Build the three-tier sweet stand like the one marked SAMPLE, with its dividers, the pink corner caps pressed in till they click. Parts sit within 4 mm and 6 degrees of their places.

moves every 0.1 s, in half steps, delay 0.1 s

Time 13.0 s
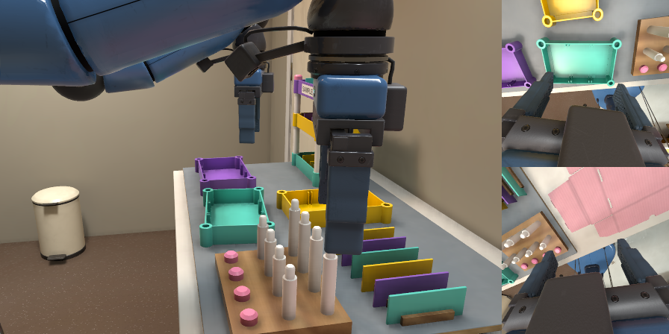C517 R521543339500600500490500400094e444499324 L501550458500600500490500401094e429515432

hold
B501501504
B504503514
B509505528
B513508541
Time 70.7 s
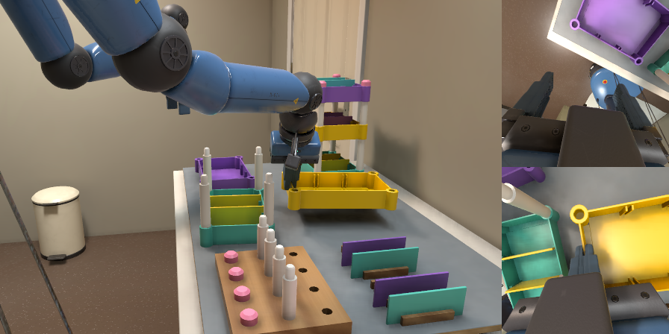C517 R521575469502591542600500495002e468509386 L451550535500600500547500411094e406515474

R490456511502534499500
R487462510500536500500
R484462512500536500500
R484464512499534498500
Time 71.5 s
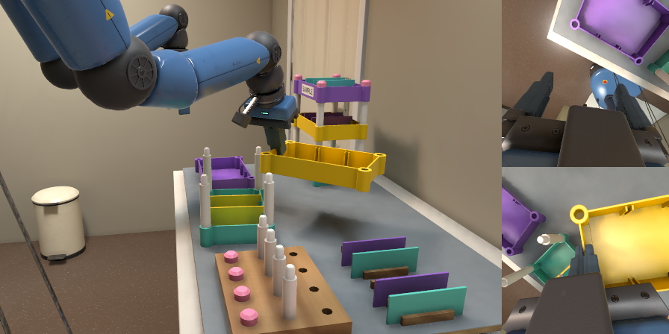C517 R515559474524591535583500444002e458512386 L451550535500600500547500411094e406515474

R478474513500534500500
R478474513500534500500
R475474512499534498500
R474476515499534498500
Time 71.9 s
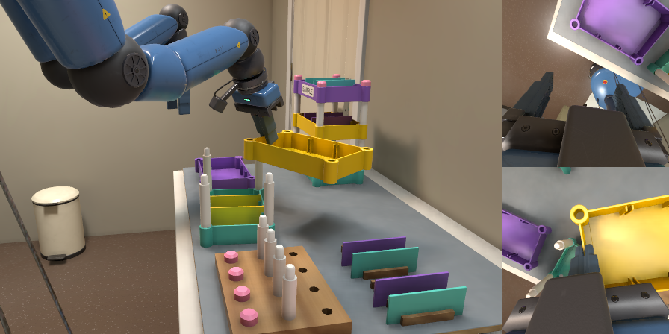C517 R511555476531591529567501426002e455511390 L451550535500600500547500411094e406515474

R472478516499536498500
R470478515499536498500
R468480516500534500500
R465484520500534500500
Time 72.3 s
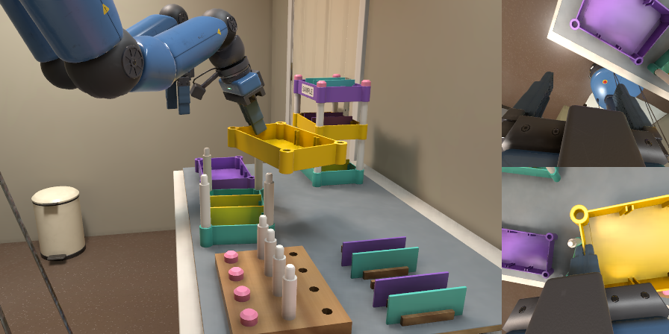C517 R504550480538590519544501410002e452508396 L451550535500600500547500411094e406515474

R462488522497534499500
R456496523497534499500
R456508523499532498500
R468522516499524498500
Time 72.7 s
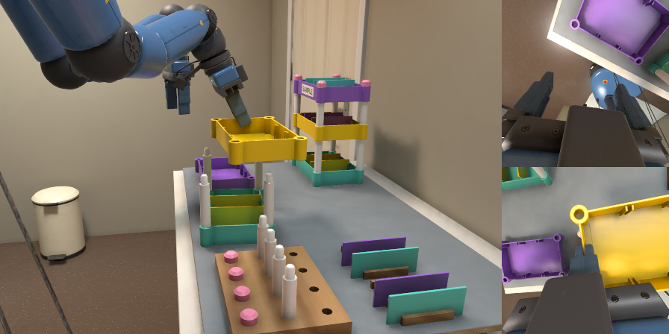C517 R494549486542590507516500401002e449503404 L451550535500600500547500411094e406515474

R482530508498514501500
R492520502498506501500
R497506499
R499498498500500500500
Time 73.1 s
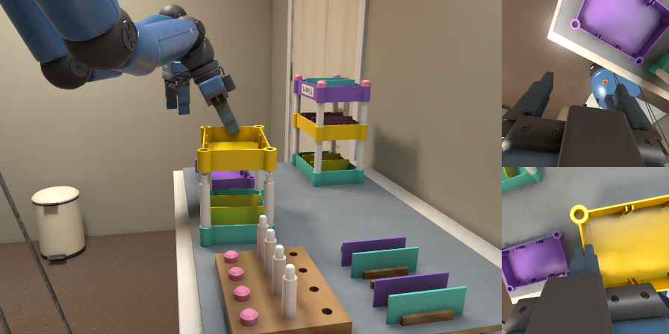C517 R492554487542590504509500400002e448501407 L451550535500600500547500411094e406515474

hold
hold
R500504500
R502508499
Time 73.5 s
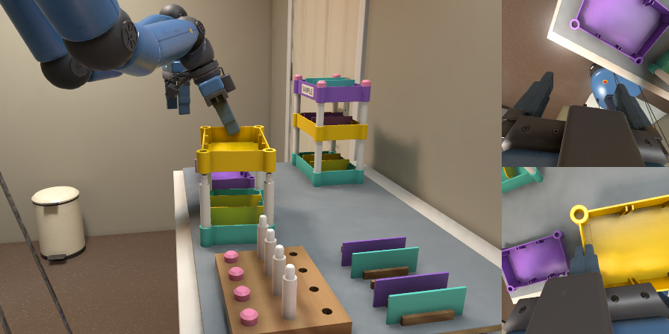C517 R492554487542591504509500400002e448501407 L451550535500600500547500411094e406515474

R502512499
R499514498
R499508498
R499502498
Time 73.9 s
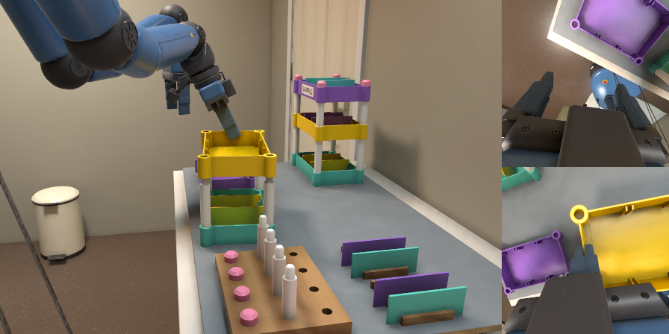C517 R492557487542591504509500400002e448501407 L451550535500600500547500411094e406515474

hold
hold
R500504500
R500510500
R499508498
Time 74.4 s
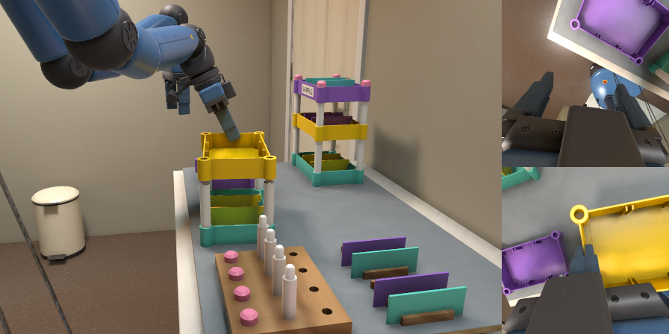C517 R492558487542591504509500400002e448501407 L451550535500600500547500411094e406515474

R499504498
R499502498
R500502500
R500502500
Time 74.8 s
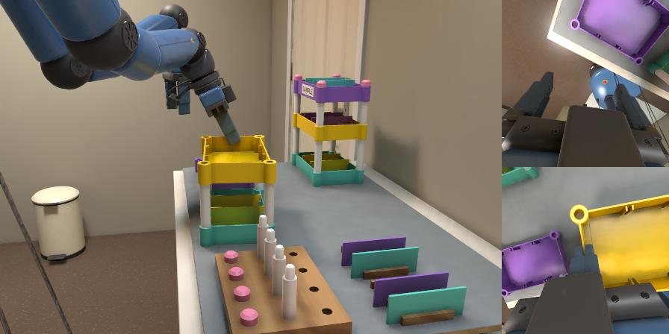C517 R492560487542591504509500400002e448501407 L451550535500600500547500411094e406515474

R498502501
R499502498
R499504498501500502524
hold
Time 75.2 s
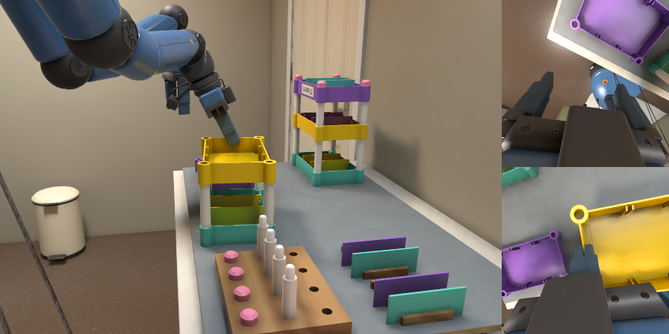C517 R492560487543590504509500400002e448501407 L451550535500600500547500411094e406515474

hold
hold
hold
hold
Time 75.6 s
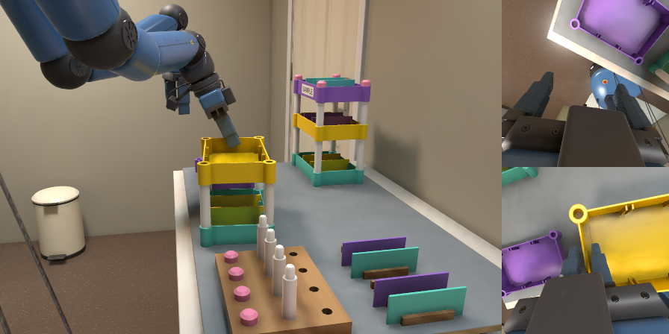C517 R492560487542591504509500400026e449501407 L451550535500600500547500411094e406515474

R500500500
hold
hold
R500476500
R502452499
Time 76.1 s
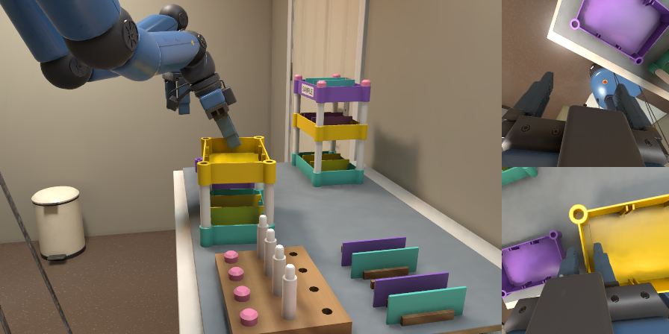C517 R492560487542591504509500400026e449501407 L451550535500600500547500411094e406515474

R506440494
R515442482498500501496
R538460457
R559482435499498503500
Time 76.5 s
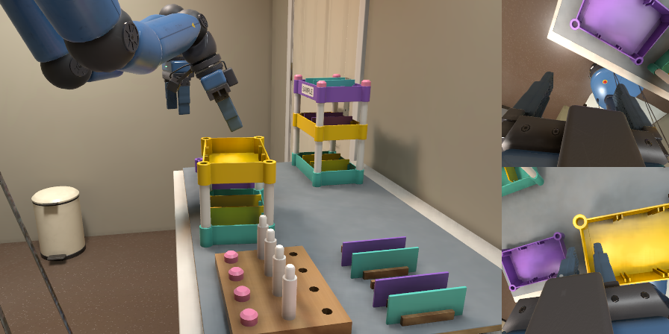C517 R496547482541591504509500400022e450503404 L451550535500600500547500411094e406515474

R570504425500496504500
R572516421499496505500
R572524421499498505500
R570528422499498505500
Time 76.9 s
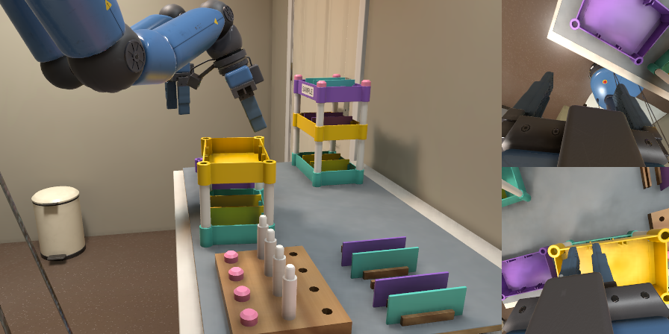C517 R510549467538592505512500401022e455510392 L451550535500600500547500411094e406515474

R569532423499496505500
R568536426499496505500
R568538426499496505500
R568540426499496505500
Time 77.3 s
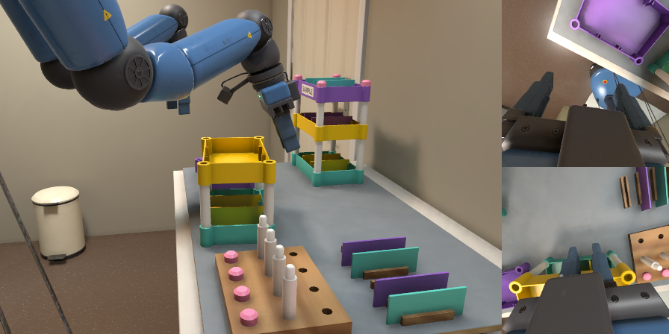C517 R525557451533594505514500401022e460513383 L451550535500600500547500411094e406515474

R566542427499496505500
R564544428499496505500
R564546428500498504500
R565548429500498504500
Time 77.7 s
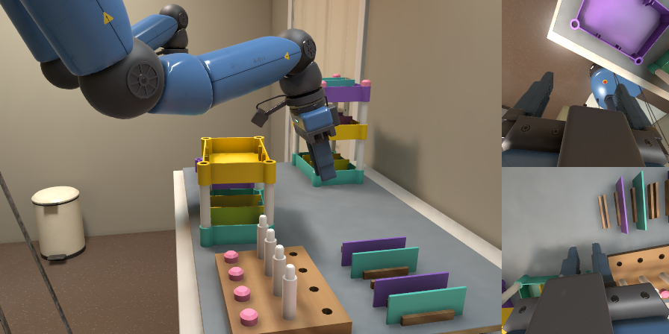C517 R542568432528596505518500402022e465513376 L451550535500600500547500411094e406515474

R560552432500498504500
R556552437499498503500
R543546454498498501500
R526538473
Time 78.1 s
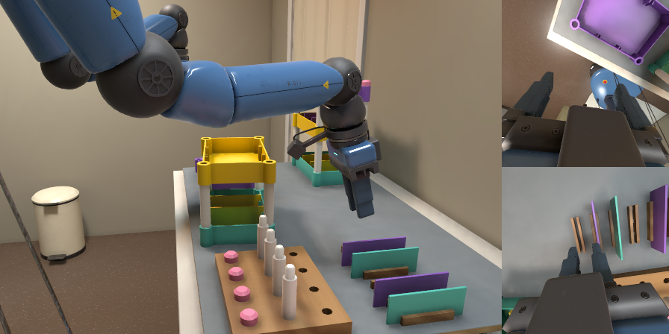C517 R553578420526597505519500402022e472511373 L451550535500600500547500411094e406515474

R509522488
R501504497500500500500
hold
hold
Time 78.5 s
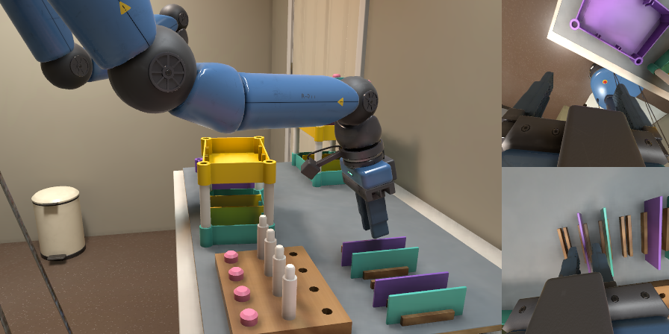C517 R555582418525597505520500402022e474511373 L451550535500600500547500411094e406515474

hold
hold
R500522500
R500542500
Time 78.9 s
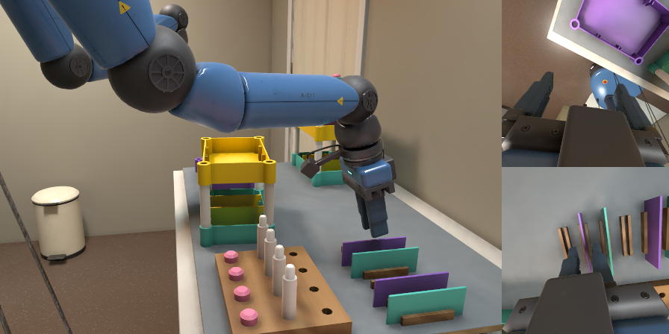C517 R555584418525597505520500402022e474510374 L451550535500600500547500411094e406515474

R500542500
R501530502
R500516500
hold
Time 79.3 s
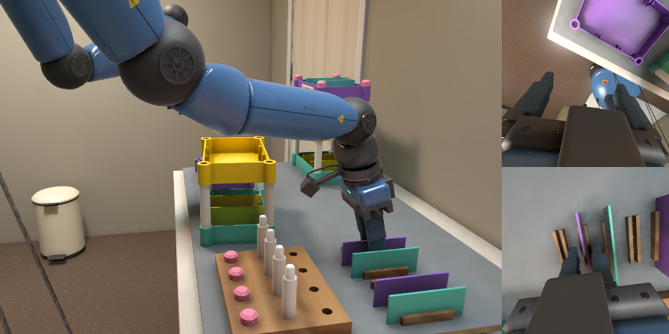C517 R555591418525597505520500402022e476509375 L451550535500600500547500411094e406515474

R499500498
R500500500500500500478
hold
hold
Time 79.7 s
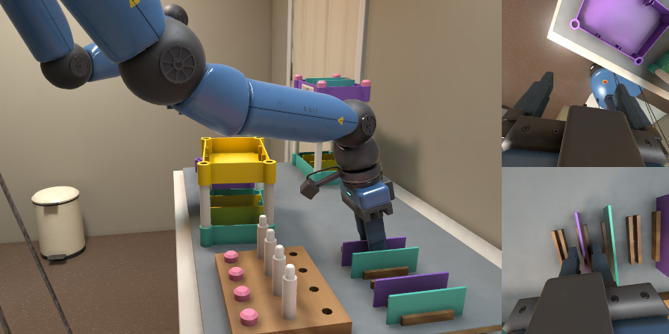C517 R555591418525597505520500402017e476509375 L451550535500600500547500411094e406515474

hold
hold
hold
R499496498
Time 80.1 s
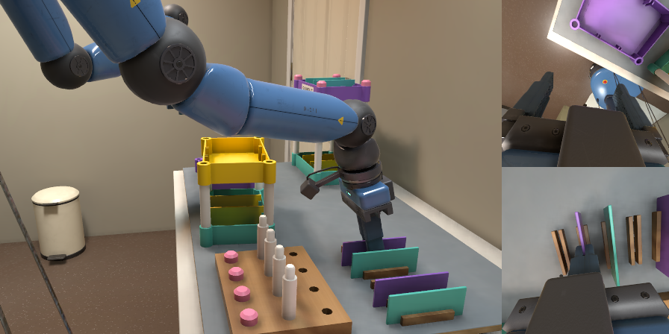C517 R555591418525597505520500402003e476509375 L451550535500600500547500411094e406515474

R499478498
R500458500
R498432504
R492410507
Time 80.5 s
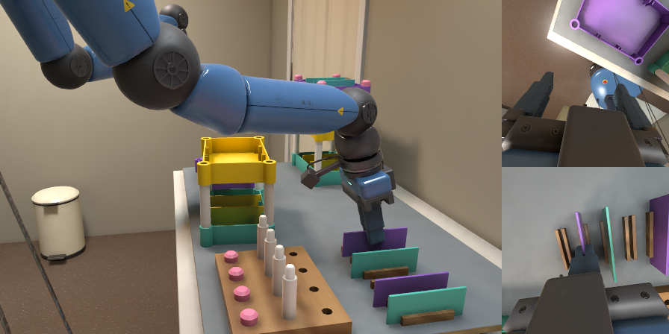C517 R555582418525597505520500402003e474510373 L451550535500600500547500411094e406515474

R482402513500502500500
R474404520
R463410531498502501500
R453418539498504501500
